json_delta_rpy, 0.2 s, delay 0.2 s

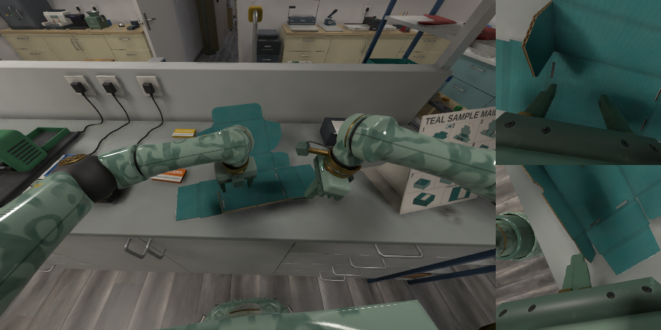R 381 -198 89, 5 19 -98, 97 -23 1, 0. L 465 4 29, 13 2 -99, 14 -99 0, 74. Base. Head -5 49. Camera 155 -7 483, 66 -5 -75, -8 -100 0

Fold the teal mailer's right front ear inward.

{"right": {"position": {"x": -2.8, "y": -1.9, "z": -24.5}, "rotation": {"roll": 0.1, "pitch": -0.2, "yaw": 7.4}}, "left": {"position": {"x": -0.3, "y": -0.1, "z": -6.9}}}
